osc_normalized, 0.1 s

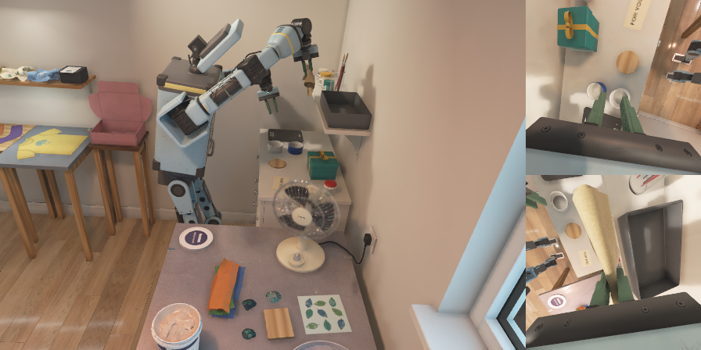R 520 -3 652, 28 -1 -96, 96 -1 28, 14. L 384 203 385, 33 -16 -93, -94 2 -34, 26. Base. Camera 280 -1698 1129, 3 86 -52, 100 0 6

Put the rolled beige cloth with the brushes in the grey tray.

[0.000, 0.000, 0.000, 0.000, 0.000, 0.000, 0.82, 0.000, 0.000, 0.000, 0.000, 0.000, 0.000, 0.53, 0.015, 0.007, 0.003]
